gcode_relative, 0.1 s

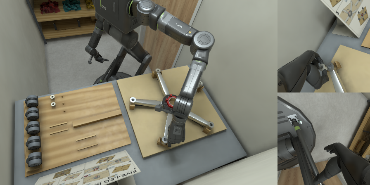R -42 -210 488, -65 53 -54, 3 -69 -72, 96, tips 15 -12 123, 21 106 124, 4 106 125, -12 107 122, -28 104 102. L 313 706 937, -16 -5 -99, -80 -58 16, 3, tips 18 -33 106, 18 -58 108, 7 -44 65, -10 -43 57, -21 -42 52. Base. Camera 687 720 1776, -46 -30 -84, -68 73 11

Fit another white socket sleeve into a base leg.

T2 G91 G1 X3.2 Y-2.4 Z-3.9 A-1.8 B-0.4 C0.0 S0.0
